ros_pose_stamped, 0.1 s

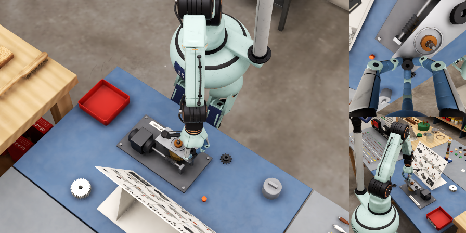R 345 224 109, 1 1 -100, -98 -20 -1, 23, tips 0 -20 146, 17 10 146, -16 8 146. Base. Camera 1095 720 1711, -43 -33 -84, -60 80 0
pose: {position: {x: 0.3448, y: 0.2238, z: 0.1088}, orientation: {x: -0.774, y: 0.633, z: 0.000, w: 0.004}}
gripper: {position: 0.0228}
thumb: {thumb_x: 0.0000, thumb_y: -0.0204, thumb_z: 0.1456}
index: {index_x: 0.0166, index_y: 0.0103, index_z: 0.1458}
middle: {middle_x: -0.0164, middle_y: 0.0080, middle_z: 0.1458}
base: {forward: 0.0000, left: 0.0000, turn_left: 0.000}

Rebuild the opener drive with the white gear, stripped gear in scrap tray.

pose: {position: {x: 0.3450, y: 0.2240, z: 0.1095}, orientation: {x: -0.831, y: 0.556, z: 0.000, w: 0.004}}
gripper: {position: 0.0281}
thumb: {thumb_x: 0.0000, thumb_y: -0.0244, thumb_z: 0.1456}
index: {index_x: 0.0196, index_y: 0.0123, index_z: 0.1458}
middle: {middle_x: -0.0194, middle_y: 0.0100, middle_z: 0.1458}
base: {forward: -0.0002, left: -0.0001, turn_left: 0.000}
